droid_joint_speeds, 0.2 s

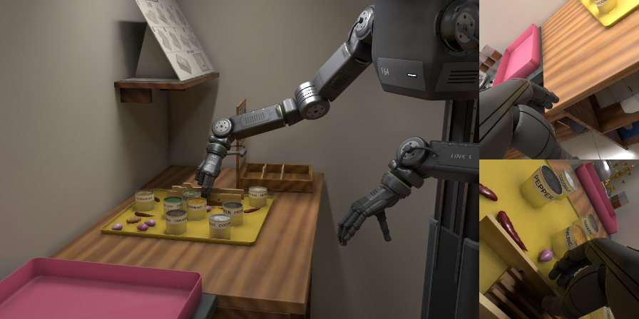R joints 18 40 -13 54 85 -60 -103, 503 -417 46, 24 -10 -97, 41 91 1, 20, tips 12 23 105, 20 55 105, 6 56 105, -8 34 55, -18 33 50. L joints -7 54 -59 135 -16 -67 68, 268 149 102, 0 0 -100, -98 18 0, 81, tips 13 10 103, 18 -89 104, 3 -90 105, -11 -90 102, -24 -88 86. Torso joints 930. Base. Camera 770 1065 521, -23 -94 -24, -97 24 0

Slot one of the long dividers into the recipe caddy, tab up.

[0.01, 0.00, -0.02, -0.01, -0.02, 0.00, 0.01, 0.75, 0.000, 0.000, 0.000, 0.000, 0.000, 0.000, 0.000, 0.000, 0.000, 0.000, 0.000, 0.000, 0.000, 0.000, 0.000, 0.00, 0.00, 0.00, 0.00, 0.00, 0.00, 0.00, 0.00, 0.000, 0.000, 0.000, 0.000, 0.000, 0.000, 0.000, 0.000, 0.000, 0.000, 0.000, 0.000, 0.000, 0.000, 0.000, 0.000, 0.000, 0.000, 0.00]
